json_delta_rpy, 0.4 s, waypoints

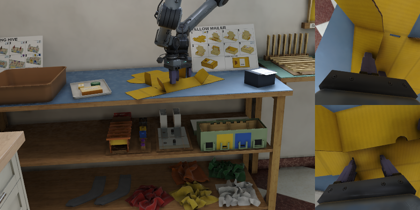R 330 -37 875, 0 0 -100, 28 96 0, 72. L 293 94 901, -1 0 -100, 96 -27 -1, 0. Base. Camera -826 1374 1392, 65 -67 -34, -73 -68 -5

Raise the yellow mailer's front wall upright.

{"right": {"position": {"x": -0.8, "y": -1.1, "z": -9.0}, "rotation": {"roll": 0.0, "pitch": 0.1, "yaw": 0.4}, "grip": 0.77}, "left": {"position": {"x": -8.1, "y": 12.9, "z": 75.6}, "rotation": {"roll": -0.9, "pitch": -0.8, "yaw": 14.1}}}
